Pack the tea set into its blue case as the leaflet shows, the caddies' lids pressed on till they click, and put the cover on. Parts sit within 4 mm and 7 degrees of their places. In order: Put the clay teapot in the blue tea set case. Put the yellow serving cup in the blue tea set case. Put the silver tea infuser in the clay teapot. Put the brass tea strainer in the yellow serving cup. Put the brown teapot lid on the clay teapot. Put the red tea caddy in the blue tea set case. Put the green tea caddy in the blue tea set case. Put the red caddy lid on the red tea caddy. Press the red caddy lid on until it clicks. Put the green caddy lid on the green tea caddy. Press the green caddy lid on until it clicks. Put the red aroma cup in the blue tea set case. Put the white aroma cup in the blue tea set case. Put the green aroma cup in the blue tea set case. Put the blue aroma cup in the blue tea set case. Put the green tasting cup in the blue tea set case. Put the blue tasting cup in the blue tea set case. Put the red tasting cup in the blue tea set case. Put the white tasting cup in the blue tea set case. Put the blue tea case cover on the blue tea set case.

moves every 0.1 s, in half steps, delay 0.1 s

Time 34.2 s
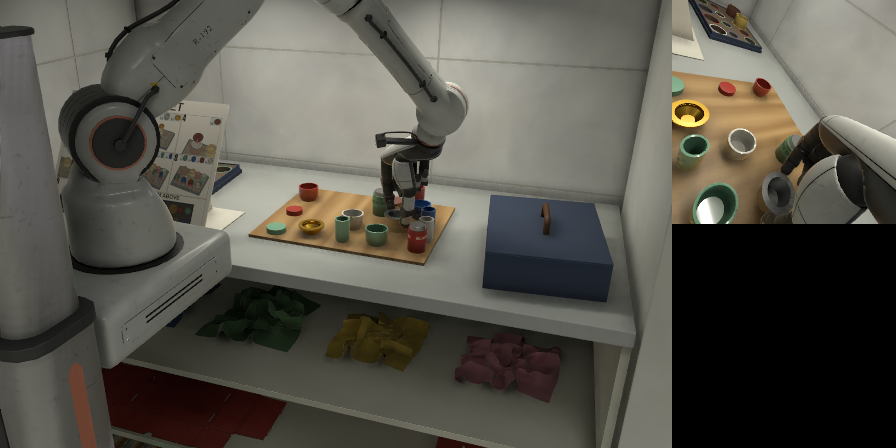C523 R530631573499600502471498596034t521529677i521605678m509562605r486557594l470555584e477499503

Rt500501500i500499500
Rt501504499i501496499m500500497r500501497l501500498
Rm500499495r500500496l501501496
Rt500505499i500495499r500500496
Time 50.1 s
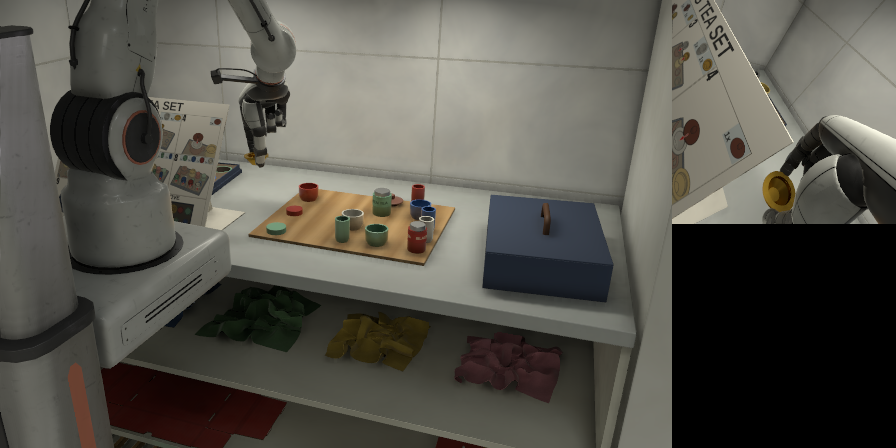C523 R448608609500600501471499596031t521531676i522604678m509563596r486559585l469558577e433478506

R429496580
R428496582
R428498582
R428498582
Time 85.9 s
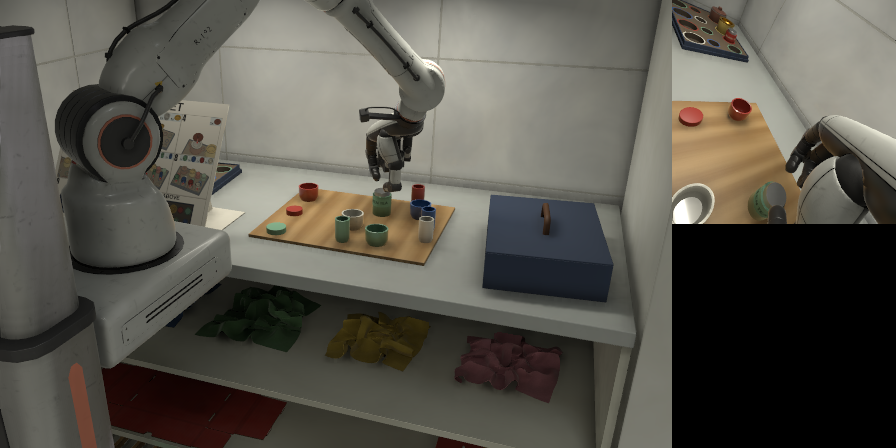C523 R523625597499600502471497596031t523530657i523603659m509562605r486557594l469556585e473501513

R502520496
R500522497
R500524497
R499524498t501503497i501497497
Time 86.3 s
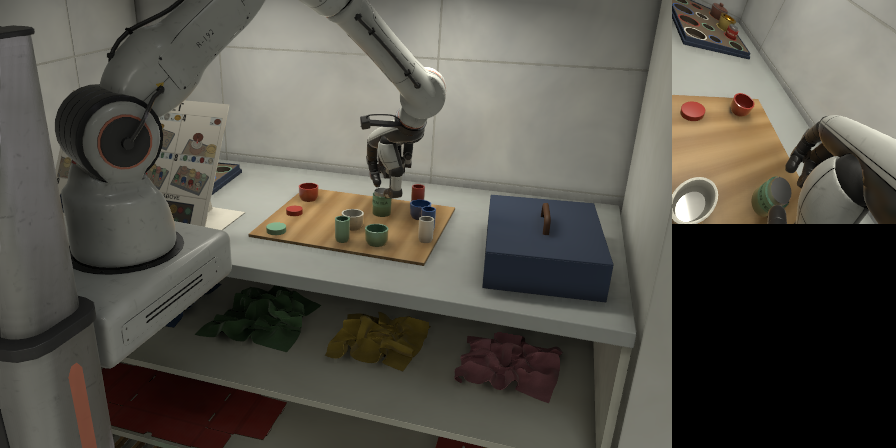C523 R524630596499600502470497596031t523530657i523603659m509562605r486557594l469556585e475504514

R499518498t501506497i501495497
R499508498
R499504498i501495500
Ri501495500
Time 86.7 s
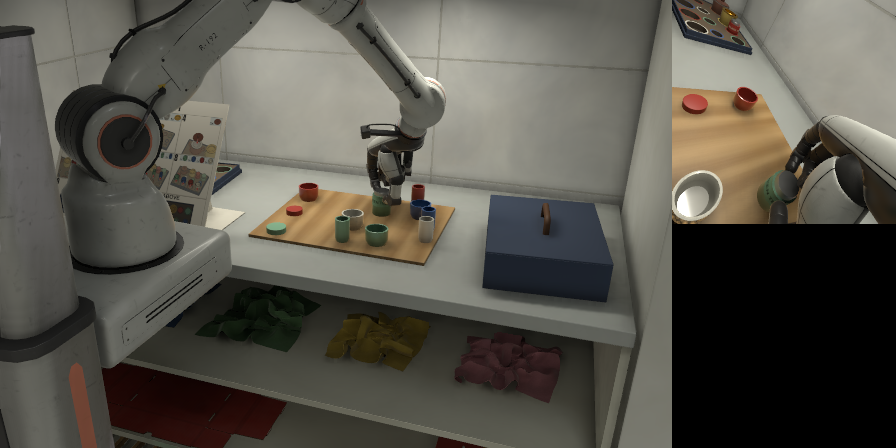C523 R524633596499600502471497596023t524536655i524598656m509562605r486557594l469556585e476506514

Rt499497502i500499500
Rt499499501i500499499m500500498r500500497l501500498
R499496498t500502500i500498498m500499495r500500496l501501496
R499482498r500500496
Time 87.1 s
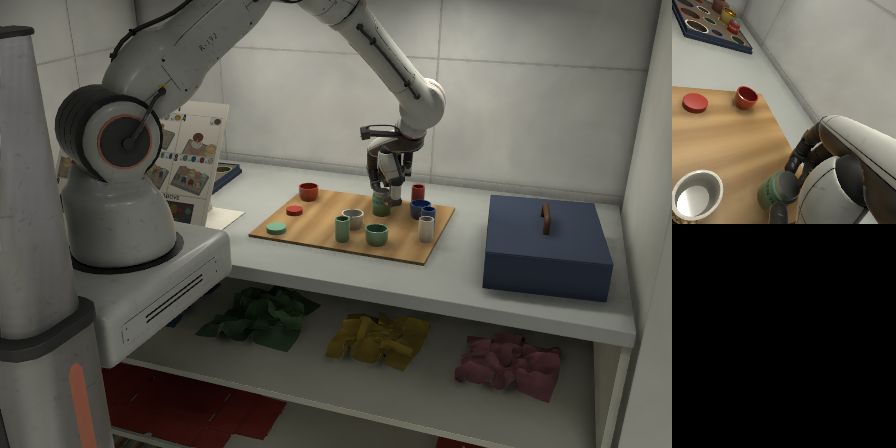C523 R524633596499600502471497596024t523534656i524596656m509562603r486557591l470556583e475506514

R496464501t501505498i501495500m500500495r500500496l501501496
R476454512m500500495r500500496l501501497
R455452527r500500496l501501497
R431462542t500505498i500495498m500500496r500501496l500501497
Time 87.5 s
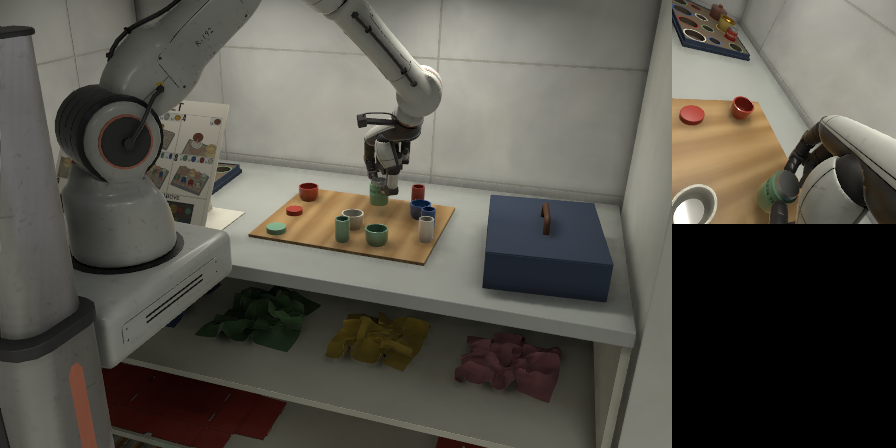C523 R518624600499600503471497596022t524535655i524595657m509561596r486557586l470558578e471500514

R416476552m500500496r500501496l500500497
R407488557t500504499m500500496r500501496l500501497
R408492559m500501496r499501496l500501497
R408496559
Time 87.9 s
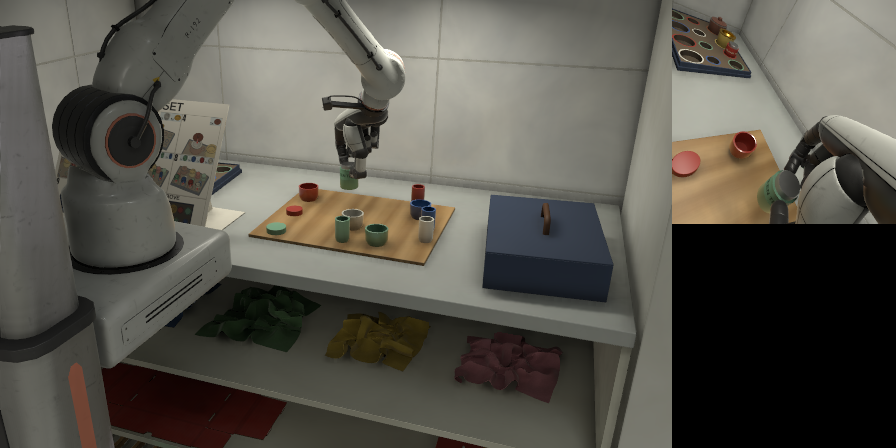C523 R501622612499600502471498596022t524535655i524595656m509562592r486558582l470559574e461496518

R407496557m500502498r499502498l500501498
R407496557
R407496560
R407498560
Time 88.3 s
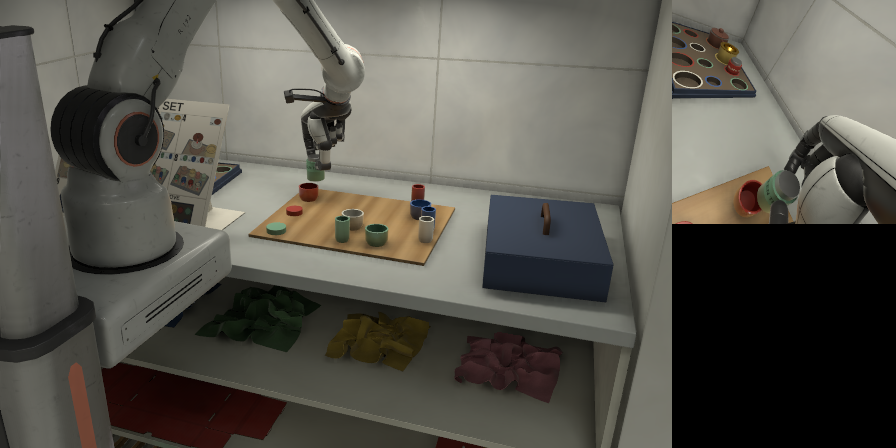C523 R481622625499600501471498596023t524535655i524595656m509563590r486560580l469560572e452495523

R407498557
R409496556
R410496558
R408496559
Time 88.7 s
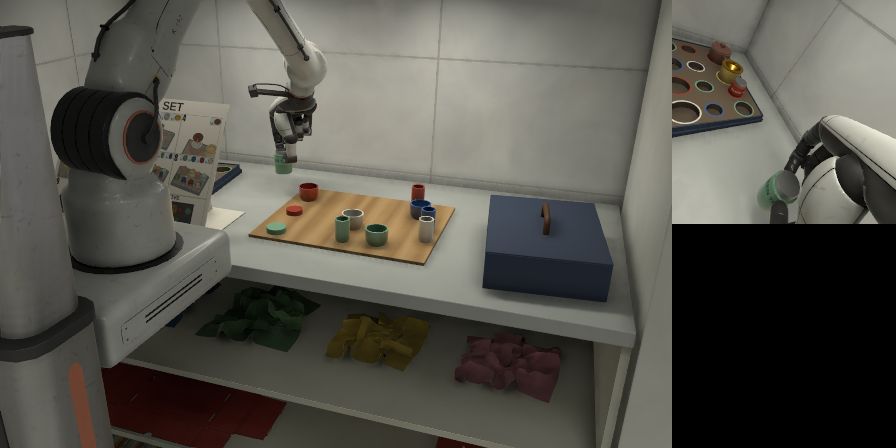C523 R460622638499600501471499596023t524535655i524595656m509563590r486560580l469560572e444497529

R408498559
R410498558
R410496558
R410498558
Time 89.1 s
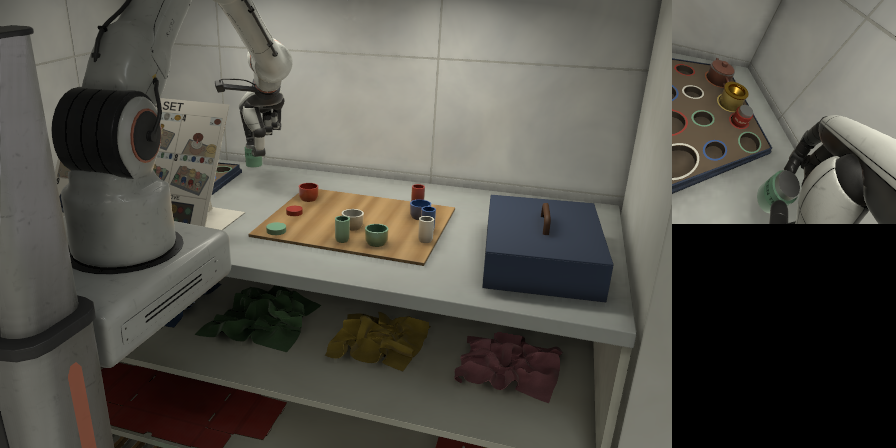C523 R438622653500600501471499596023t524535655i524595656m509563590r486560580l469560572e435501536

R414502556
R423510549
R438516539
R464522522504500502500
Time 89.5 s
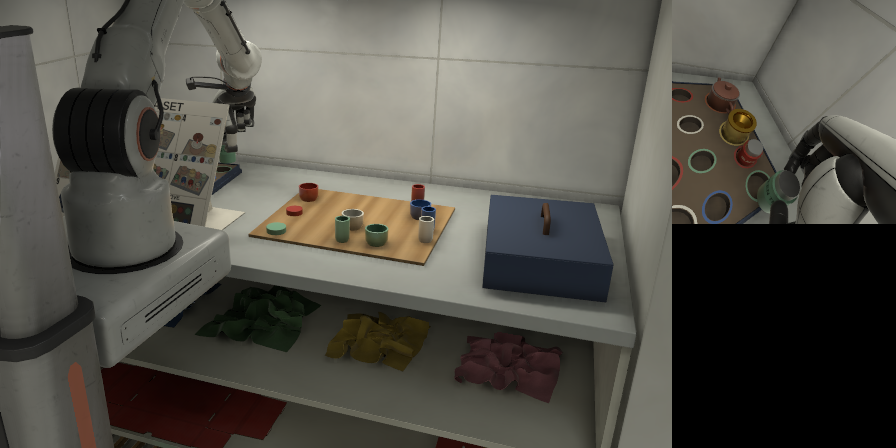C523 R422625663500600501470499596023t524535655i524595656m509564590r486560580l469560572e428508542

R486522509
R498514501
hold
hold
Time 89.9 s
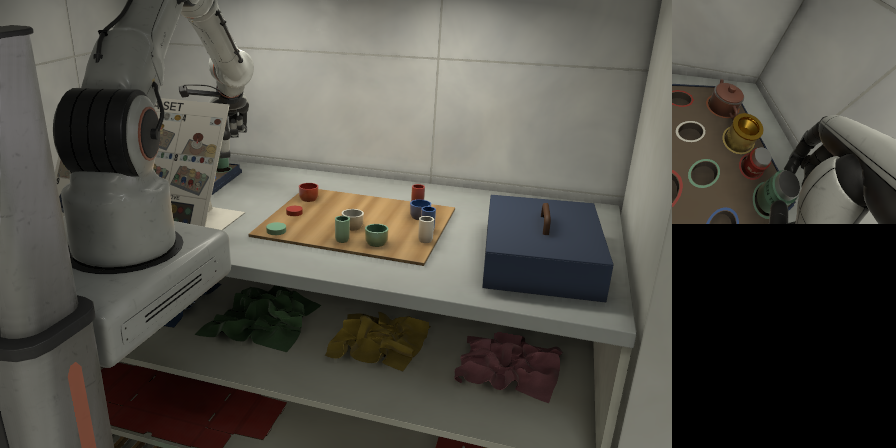C523 R421628664499600502471497596023t524535655i524595656m509564590r486560580l469560572e427510544

hold
hold
hold
R505496496
hold
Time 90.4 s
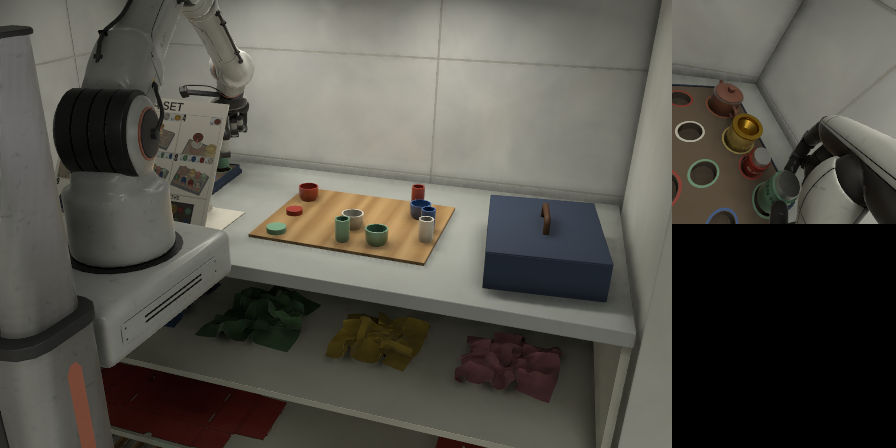C523 R422628664499600503471497596023t524535655i524595656m509564590r486560580l469560572e427510544

hold
hold
R502500499
R500504500
R500508500
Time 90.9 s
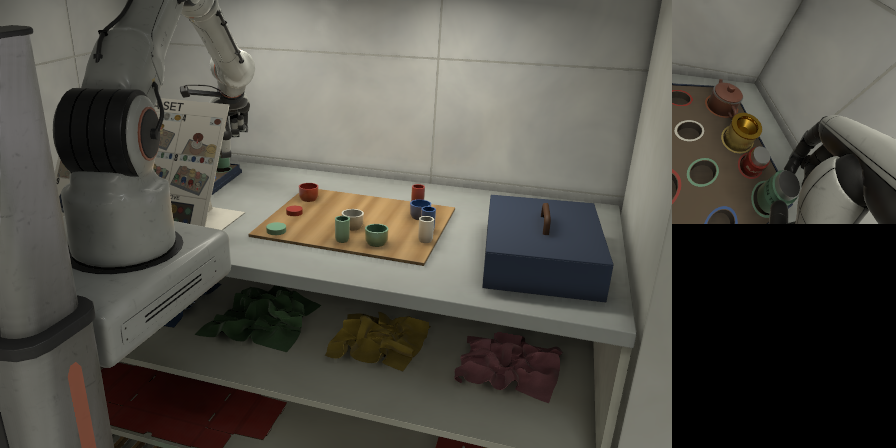C523 R422628664499600503471497596023t524535655i524595656m509564590r486560580l469560572e427510544

R500510500i501494498m500501499r500502499
R502510499
R502508496
R502506496
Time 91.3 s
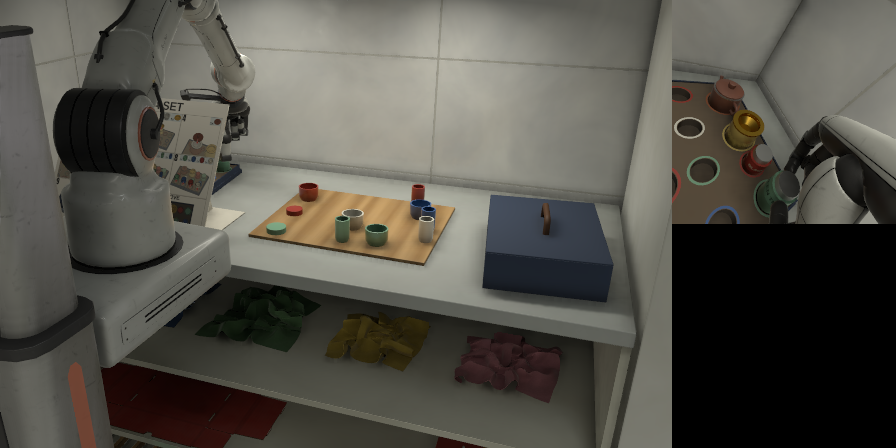C523 R422631664499600502471497596023t523535655i524594656m509564589r486561579l469560572e427512545

R502508499
R502510499
R500508497t500503500i501497499
R500506497t500501500i500499500
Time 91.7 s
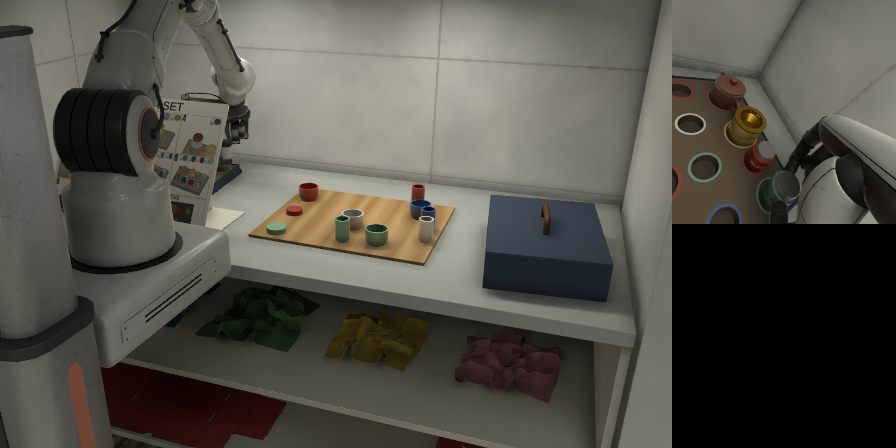C523 R422633664499600503471497596023t523535655i524594656m509564589r486561579l469560572e428513546

R500506497t500499500i500501500
Ri500501500
R502500499t500498500i500502500
Rt500497500i500503500
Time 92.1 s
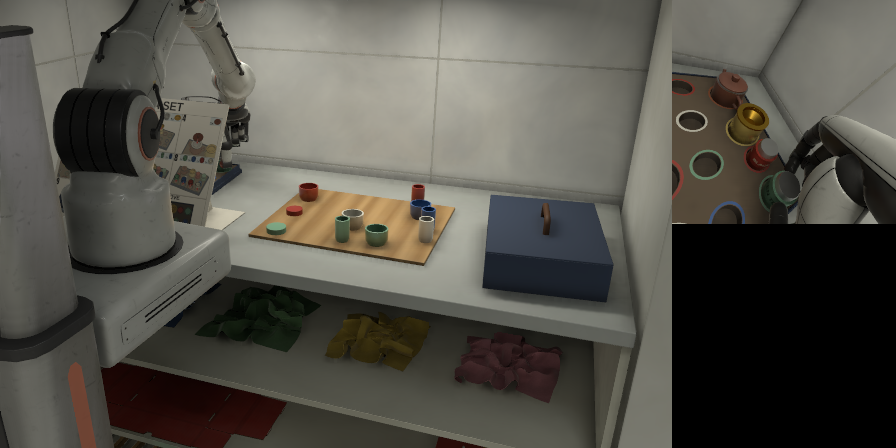C523 R422635664499600503471497596026t523533655i524596656m509564589r486561579l469560572e428514546

Rt498495503i499506501m500499504r500499502l500499502
Rt500498502m500499508r500495505l501496504
Rt500501500m500499508r500499507l500498506
R500492497m500500509r500499505l501497505
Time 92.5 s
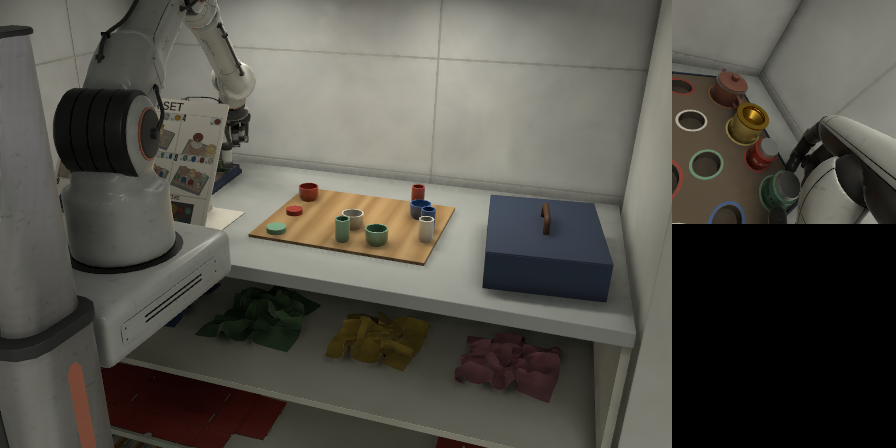C523 R422635664499600503471497596031t523530657i523602657m509563596r486558584l469557576e428514546

R500476497m500499507r500502506l501499507
R503458495t500501499i500500499m500499507r500499504l501500503
R508440488t500501499l501500502
R516430476r500500503l500500503
